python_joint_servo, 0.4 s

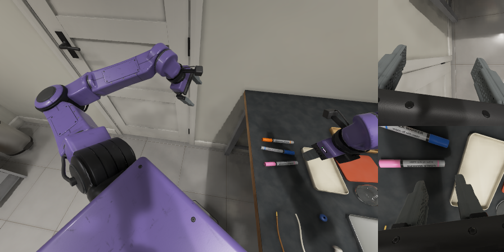R joints 131 34 46 103 91 71 -20, 538 -160 953, 21 1 -98, 81 -56 17, 41. L joints 152 96 40 128 63 82 -65, 474 326 995, 50 -23 -84, -85 -28 -43, 94. Torso joints 701. Base. Head 40 55. Camera 106 47 1406, 44 37 -82, 64 -77 0
right.servo_j([2.292, 0.586, 0.810, 1.805, 1.587, 1.240, -0.355])
right.gripper.move(0.041)
left.servo_j([2.654, 1.674, 0.693, 2.233, 1.104, 1.439, -1.134])
left.gripper.move(0.094)
torso.move(0.701)
base.move(0.000, 0.000, 0.000)
head.move(0.698, 0.960)

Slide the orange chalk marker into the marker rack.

right.servo_j([2.174, 0.188, 0.801, 1.491, 1.562, 1.419, -1.012])
left.servo_j([2.654, 1.675, 0.693, 2.232, 1.105, 1.438, -1.135])
base.move(0.000, 0.000, 0.001)
